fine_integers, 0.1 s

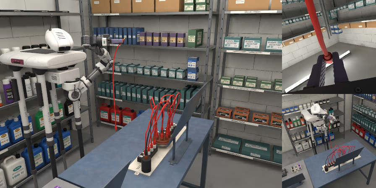R 631 88 689, 82 57 0, -57 82 1, 15. Base. Camera 1473 -1233 835, -44 84 -31, 89 46 -1
63122,8775,68851,-4708,15193,4877,1508,0,0,0

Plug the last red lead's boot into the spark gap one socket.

63694,7787,68858,-4649,15252,4805,18,-1,9,0
